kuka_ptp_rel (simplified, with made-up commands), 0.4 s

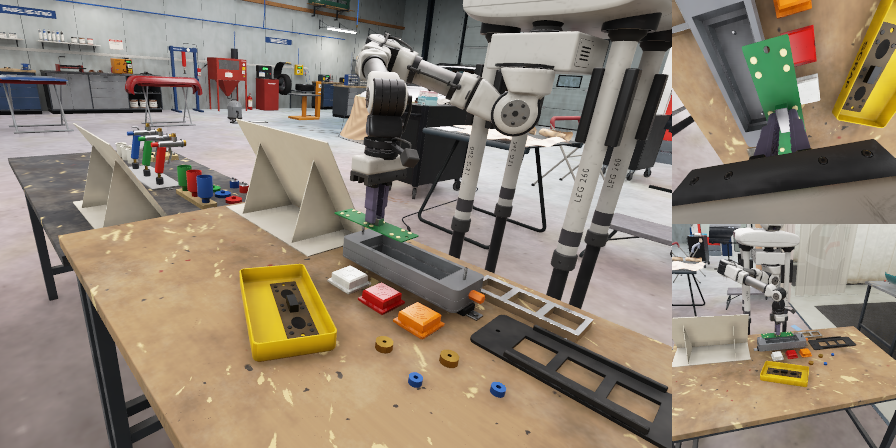R joints 64 108 -97 119 -77 75 -39, 664 -38 147, 0 0 -100, 100 2 0, 15. Torso joints 684. Base. Camera 1222 463 407, -63 -69 -36, -75 65 6

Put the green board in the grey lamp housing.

PTP_REL {A1 -0.95, A2 -1.60, A3 -1.90, A4 9.76, A5 -5.08, A6 -2.42, A7 11.00}
GRIP(8.9)
SET_torso({t1 -1.0})
